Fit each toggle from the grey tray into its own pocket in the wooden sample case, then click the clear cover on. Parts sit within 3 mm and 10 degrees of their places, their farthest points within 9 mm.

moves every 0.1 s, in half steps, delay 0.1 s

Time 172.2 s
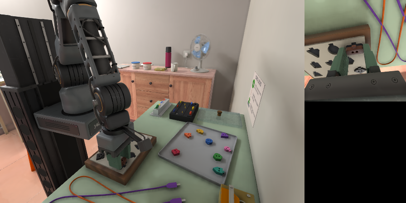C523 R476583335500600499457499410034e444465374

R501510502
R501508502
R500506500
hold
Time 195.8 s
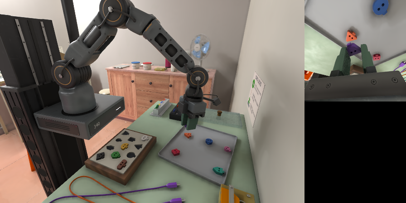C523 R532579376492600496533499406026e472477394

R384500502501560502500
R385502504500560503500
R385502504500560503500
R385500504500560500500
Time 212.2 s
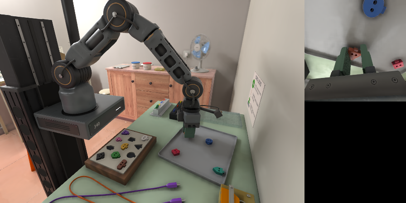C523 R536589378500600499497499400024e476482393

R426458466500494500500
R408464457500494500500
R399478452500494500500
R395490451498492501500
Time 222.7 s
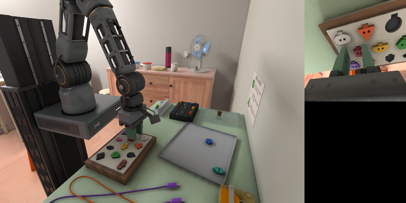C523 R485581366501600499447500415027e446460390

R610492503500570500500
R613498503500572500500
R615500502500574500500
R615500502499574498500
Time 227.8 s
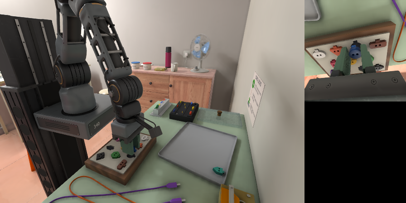C523 R483581345501600499455500411024e446463380

R499512498
R499506498
hold
R500500500
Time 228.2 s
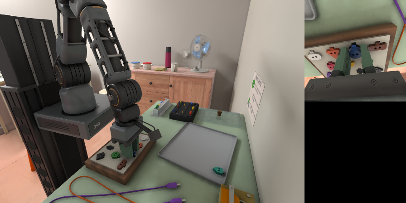C523 R482583345501600499457500410024e446464379

hold
hold
R501504502
R501508502
R500510500501500502500
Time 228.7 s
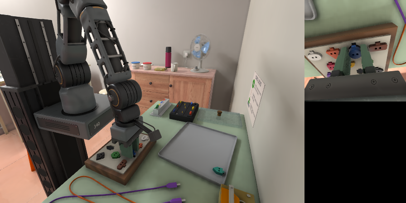C523 R482584345501600499457500410024e447464379

R500510500
R500508500
R500506500
hold
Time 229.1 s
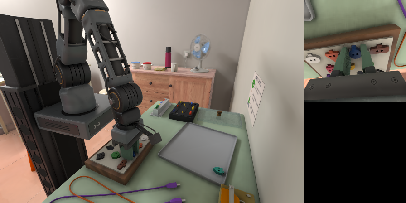C523 R482586345500600500457500410024e448465378

hold
R500500500500500500510
R500500500500500500506
hold
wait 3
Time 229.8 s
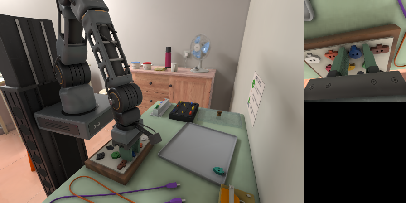C523 R482586345500600500457500410034e448465378

hold
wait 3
R502492499
R504484499
R516476497
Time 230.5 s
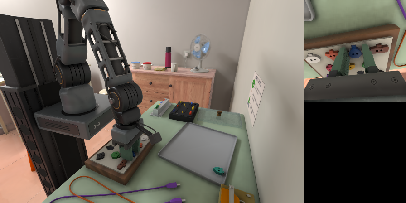C523 R482584345500600500457500410030e448465378

R532472494
R559476489
R581482487
R599492484
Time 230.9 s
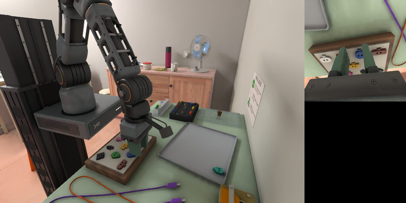C523 R492579344500600499457500410030e449465380

R609498480
R612500481
R612500481
R614500479
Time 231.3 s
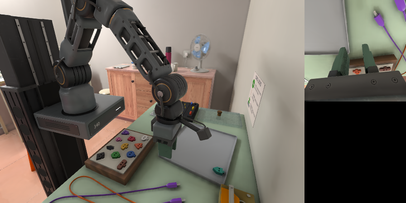C523 R514578340500600500457500410030e460473377

R612502481
R606506483
R596510484
R575516486
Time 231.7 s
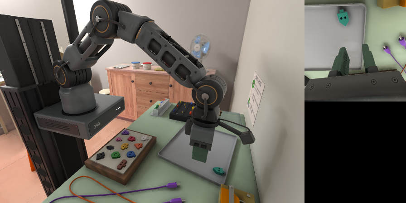C523 R538579336500600500457500410030e472487374

R552522490
R529522494
R513518497
R503510497
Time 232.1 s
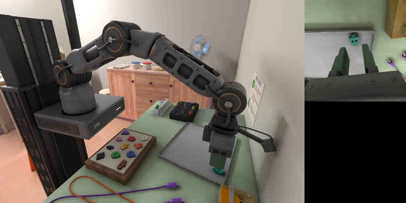C523 R548583334500600500456500410030e479500372

hold
hold
hold
R500508500
R500518500
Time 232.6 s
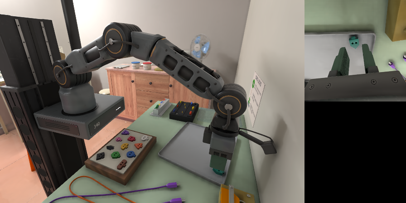C523 R548584334500600500457500410030e480501372

R500526500
R500528500499500498500
R500524500
R500516500
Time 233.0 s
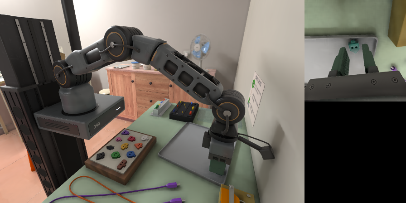C523 R548589334501600499456500410030e481503372

hold
hold
R500500500500500500470
hold
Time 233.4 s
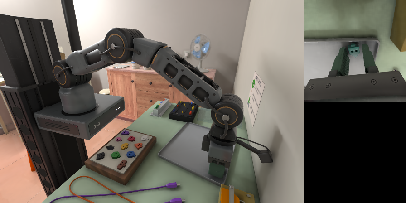C523 R548591334501600499457500410030e481504372

hold
hold
hold
hold
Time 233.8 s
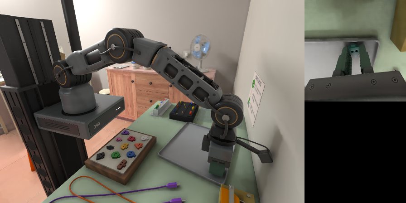C523 R548591334501600499457499410019e481504372

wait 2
R497490500
R491478502
R472466508
R449460512
R423458518
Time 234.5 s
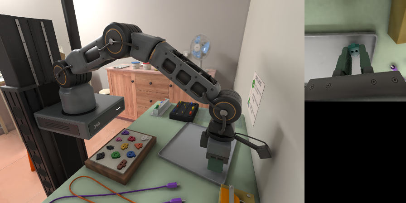C523 R545587335501600499457499410019e479499372

R403464525
R393476528501502502500
R388490529
R387498528
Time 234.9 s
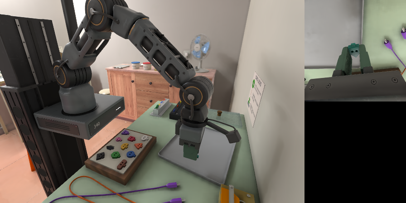C523 R526580339501600499456500410019e467480376

R387500528
R389500527
R390500528
R388500529500502500500
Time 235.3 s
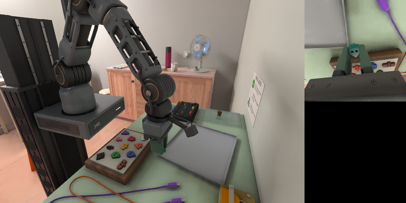C523 R502579345501600499456500410019e455468380

R387500528
R389500527
R393502526500500503500
R407502524
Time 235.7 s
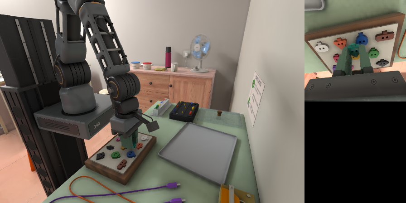C523 R479580351502600499455500411019e442460384

R425504520
R452510512501502502500
R475514505
R493514501
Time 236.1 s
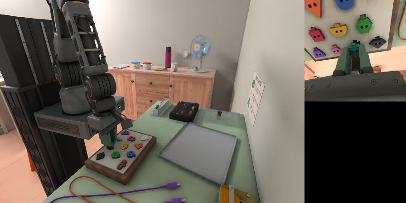C523 R462581355501600499455500411019e435457387

R499512498
hold
hold
hold
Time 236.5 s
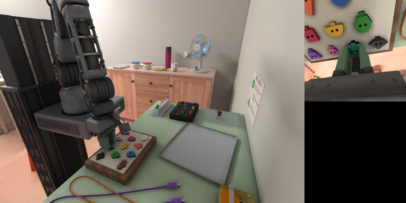C523 R461583355500600500454500411019e436458385

R500504500500498500500
R500508500500496500500
R500510500500496500500
R500510500
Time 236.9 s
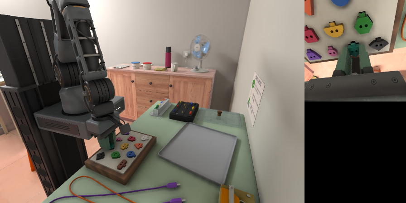C523 R461584355500600500456500410019e436459384

R500508500
R500506500
hold
hold
R500502500500498500510
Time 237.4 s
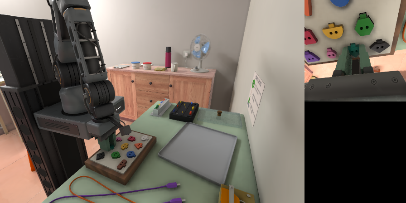C523 R461586355500600499456500410019e438459383

R500502500500498500506
R500502500500500500500
hold
hold
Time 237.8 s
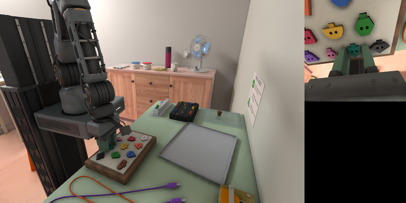C523 R461586355501600499457500410025e438459383

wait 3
R500490500
R504478502
R515464508
R530456517500500500513
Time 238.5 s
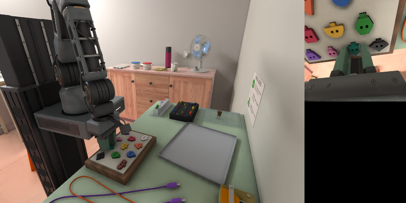C523 R461584355501600499457500410025e436458385

R552452530
R572456541
R588472551
R596486554
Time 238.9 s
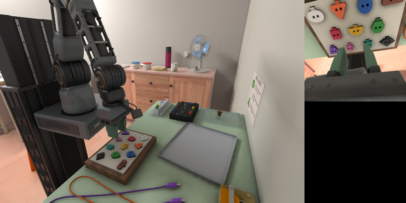C523 R472574361501600499457499410038e434455393

R599496557
R600498559
R600502559
R602502558
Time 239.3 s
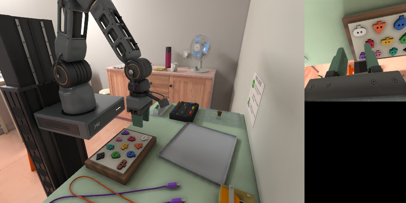C523 R492572373500600499457499410038e442458396

R602502558
R601502556
R601502556
R602502558
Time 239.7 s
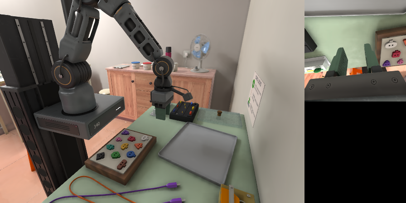C523 R514572386500600499457499410038e455463399

R602502558
R602502558
R601502556
R601502556
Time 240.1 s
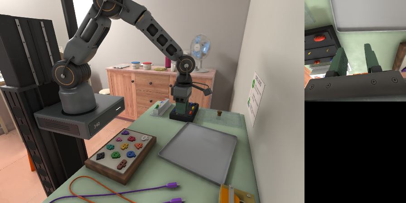C523 R535572398500600499457500410038e467471404

R602502558
R601504556
R599510555
R594518551
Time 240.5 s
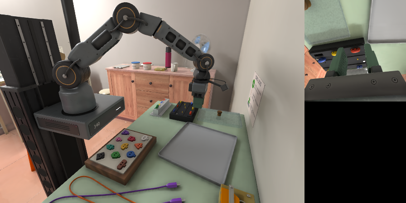C523 R556572410500600499457500410038e480485409

R577528544
R560534533
R537532519
R518526509
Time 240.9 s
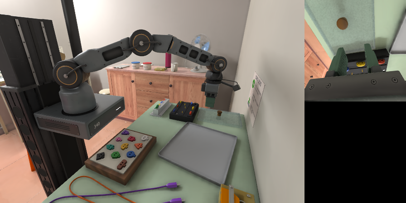C523 R573576420500600499457500410038e491506414

R507512502
hold
hold
hold
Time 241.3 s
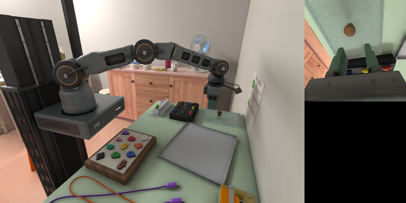C523 R575580421501600500457500410038e492512414

B501500500
B509500500
B521500500
B528500501
